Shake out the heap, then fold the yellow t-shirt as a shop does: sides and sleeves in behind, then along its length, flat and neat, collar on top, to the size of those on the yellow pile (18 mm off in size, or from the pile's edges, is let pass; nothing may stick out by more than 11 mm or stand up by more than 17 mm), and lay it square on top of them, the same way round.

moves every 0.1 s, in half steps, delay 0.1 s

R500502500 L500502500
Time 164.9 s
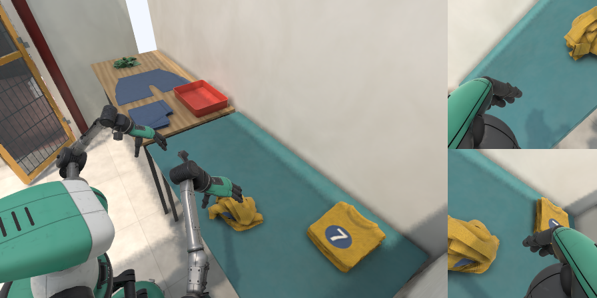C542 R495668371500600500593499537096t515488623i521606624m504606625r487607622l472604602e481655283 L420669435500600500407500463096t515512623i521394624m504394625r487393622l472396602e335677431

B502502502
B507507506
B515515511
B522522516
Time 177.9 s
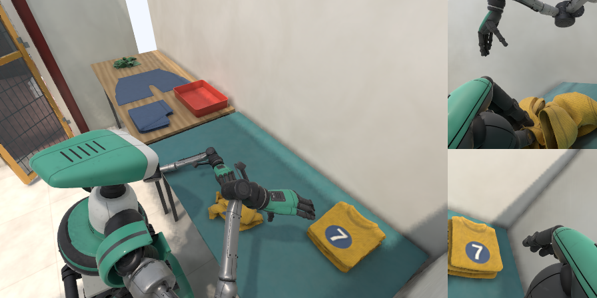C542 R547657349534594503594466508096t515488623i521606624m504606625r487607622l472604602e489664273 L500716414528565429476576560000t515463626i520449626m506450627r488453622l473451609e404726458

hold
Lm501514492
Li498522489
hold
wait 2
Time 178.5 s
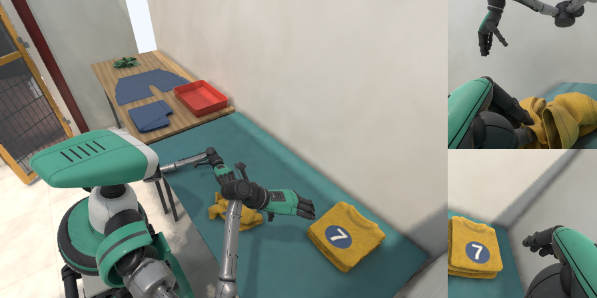C542 R547657349534594503594466508096t515488623i521606624m504606625r487607622l472604602e489664273 L500716414528565429476576560000t516461625i522447626m504450627r488453622l473451609e404726458

R497500499503500501500 L499492498
R497498499505498502500 L501480497
R496496500511494504500 L503468496499500498500
R494496501513492504500 L502458495
R492494502518492504500 L501446493
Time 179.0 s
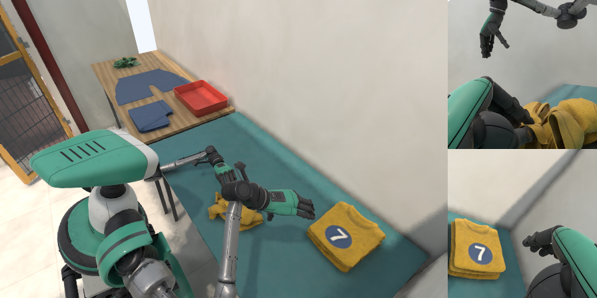C542 R546656349533594508594467508096t515488623i521606624m504606625r487607622l472604602e489664272 L500712414528564429477577560000t516461625i522447626m504450627r488453622l473451609e405725458

R492492502521490507500 L503434492
R492492502521488507500 L504430494498498501500e520474517
R500502500500500500500 L500502500500500500500
hold
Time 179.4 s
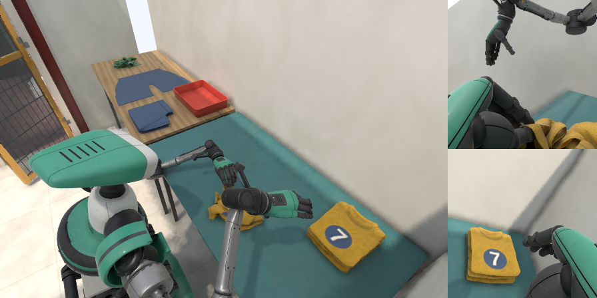C542 R544654350527593524595469511096t515488623i521606624m504606625r487607622l472604602e485665269 L500702413528564429477576560000t516461625i522447626m504451627r488453622l473451609e407723459

hold
hold
hold
hold
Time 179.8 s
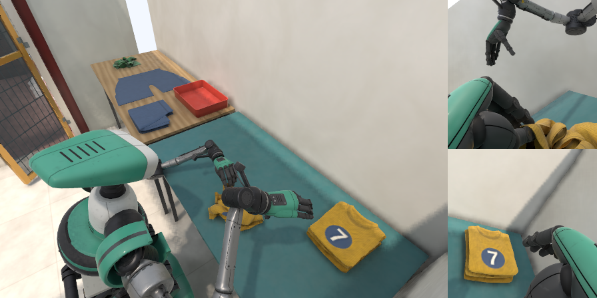C542 R544655350529594519595469510096t515488623i521606624m504606625r487607622l472604602e486665270 L500702413528564429477577560000t516461625i522447626m504451627r488453622l473451609e407723459

hold
R500500500 L500504500
R500494500e501492502 L500496500e501494493
R497482499e498484501 L498484501e504484485
R496472497e497472499 L497472499e504470480
R496464497502500499500e495462498 L496464497502500499500e501458479
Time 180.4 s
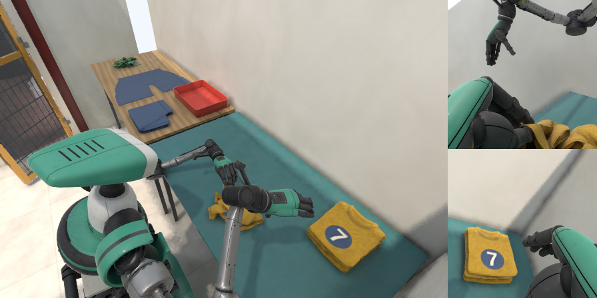C542 R544651350529594519594469510096t515488623i521606624m504606625r487607622l472604602e486662270 L501699413528564429477577560000t516461625i522447626m504451627r488453622l473451609e408720457

R496456497e496454500 L497456499e501450479
R497450499e497452504 L500452500e504446480
R498452501499500498500e501454506 L500452500e503446483
R500458500e497456504 L500458500e499448485
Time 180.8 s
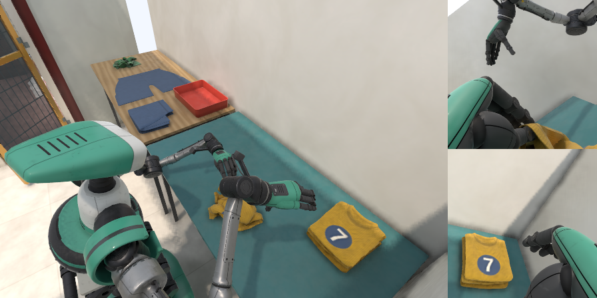C542 R544642350529593520594468510096t515488623i521606624m504606625r487607622l472604602e485654270 L500690413529565429477576560000t516461625i522447626m504451627r488453622l473451609e408712453

R500464500e496456500 L500464500e497450486
R500462500e496456502 L500464500e499450485
R500460500e496456502 L498460501e500448487
R500460500e496456502 L498460501e498448487
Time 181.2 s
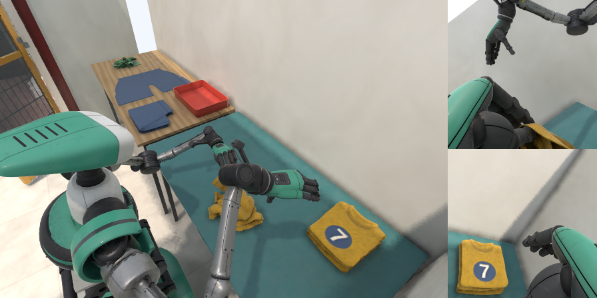C542 R544632350530593520594468510096t515488623i521606624m504606625r487607622l472604602e484645270 L500680412528565429477576560000t516461625i522447626m504451627r488453622l473451609e408700450

R498464501e496456502 L500462500e498448487
R500464500e496456502 L500462500e501448488
R500464500e496458502 L500464500e499450489
R500462500e497458504 L500462500e499450489
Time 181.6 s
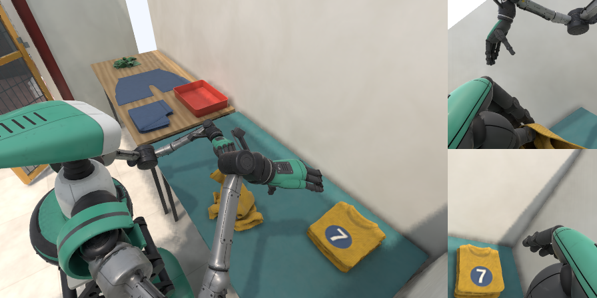C542 R544623350530593520594468510096t515488623i521606624m504606625r487607622l472604602e483636270 L500671412528565429477576560000t516461625i522447626m504451627r488453622l473451609e408689447

R500460500e498456505 L501460502e501450488
R500462500e497458504 L500462500e501452488
R501466502e498460505 L500466500e500454491
R500466500e499462503 L500466500e500454491
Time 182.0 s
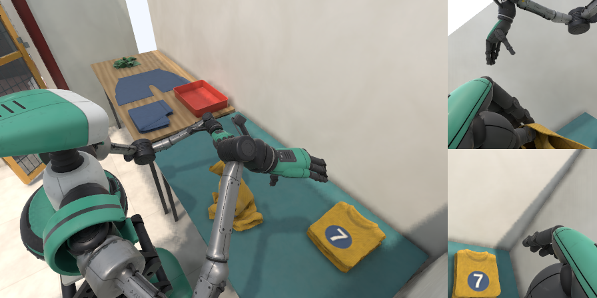C542 R544615350530593520594468510096t515488623i521606624m504606625r487607622l472604602e483627271 L500662412528565429477576560000t516461625i522447626m504451627r488453622l473451609e408679445

R500466500e499460503 L500466500e500454491
R500466500501500502500e499460503 L500466500e500454491
R501466502e500460504 L498466501e502454490
R501462502e501460506 L498462501e502454490
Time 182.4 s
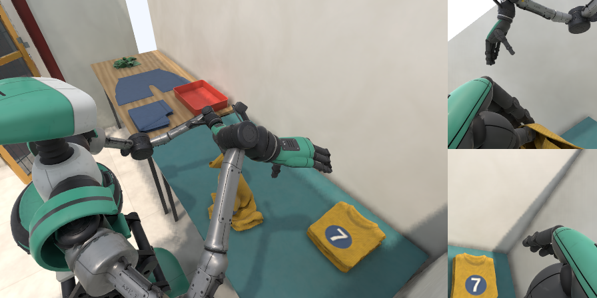C542 R544607350529594520594468510096t515488623i521606624m504606625r487607622l472604602e482619271 L500654413528565429477576560000t516461625i522447626m504451627r488453622l473451609e408669443

R500464500e500462504 L501464502e502454490
R500468500e499464503 L501466502e502454490
R500470500498500501500e499462503 L500470500e501456488
R500476500e497462499 L500476500498500501500e501458488
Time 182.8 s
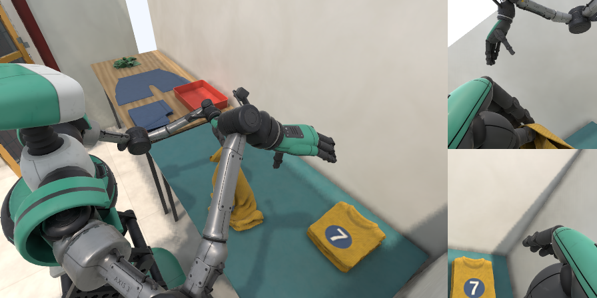C542 R544597350529594520594469510096t515488623i521606624m504606625r487607622l472604602e482608272 L500645413528565429477576560000t516461625i522447626m504451627r488453622l473451609e408657440

R501486502e497476499 L500486500e502470490
Re501492502 Le503488492
hold
hold
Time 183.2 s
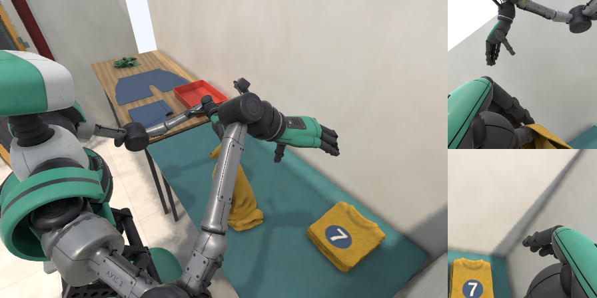C542 R544595350528594519595469510096t515488623i521606624m504606625r487607622l472604602e481605272 L500642413528564429477577560000t516461625i522447626m504451627r488453622l473451609e408653438

hold
hold
hold
hold
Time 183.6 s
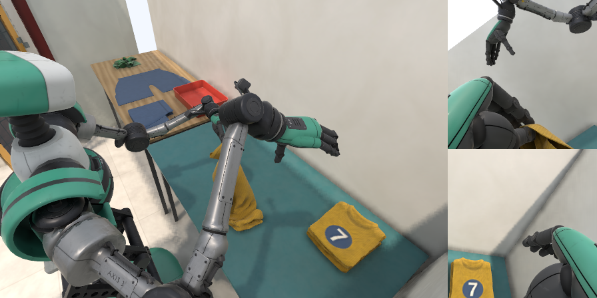C542 R545595350528594519595469510096t515488623i521606624m504606625r487607622l472604602e481606272 L501643413528564429477577560000t516461625i522447626m504451627r488453622l473451609e408653438

hold
hold
L500500500
hold
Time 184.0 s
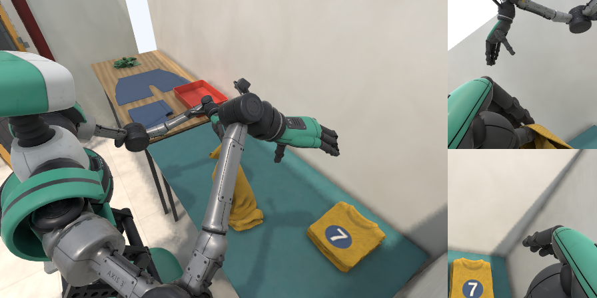C542 R545595350529594519595469510096t515488623i521606624m504606625r487607622l472604602e481606272 L501643413528564429477577560000t516461625i522447626m504451627r488453622l473451609e408653438

hold
hold
hold
hold
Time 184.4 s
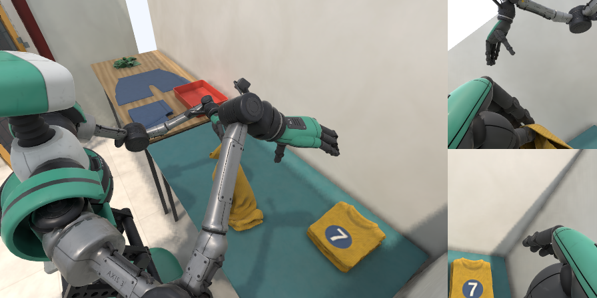C542 R545595350529594519595469510096t515488623i521606624m504606625r487607622l472604602e481606272 L501642413528564429477577560000t516461625i522447626m504451627r488453622l473451609e408653438

hold
hold
hold
hold
hold
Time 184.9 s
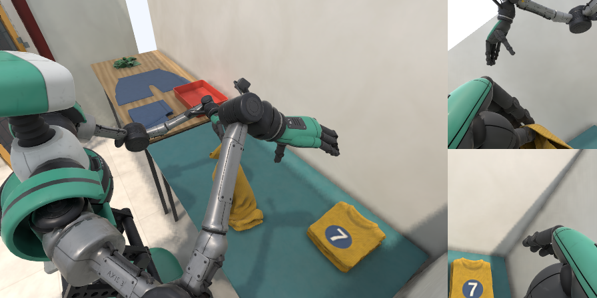C542 R545595350529594519595469510096t515488623i521606624m504606625r487607622l472604602e481606272 L501642413528564429477577560000t516461625i522447626m504451627r488453622l473451609e408653438

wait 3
Re508516512 Le501498502
Re512528521
Re515534526
Re515536530
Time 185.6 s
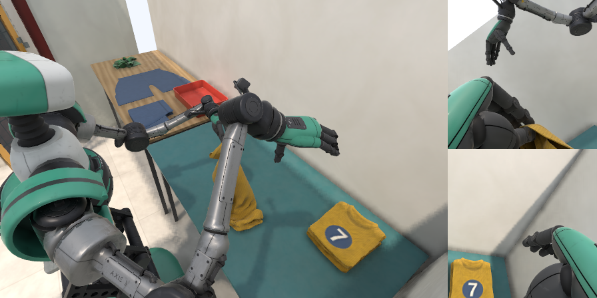C542 R545594350529594519595469510096t515488623i521606624m504606625r487607622l472604602e483610275 L501642413528564429477577560000t516461625i522447626m504451627r488453622l473451609e408653438

Re516542537
Re515538539
Re514540542
Re513540545
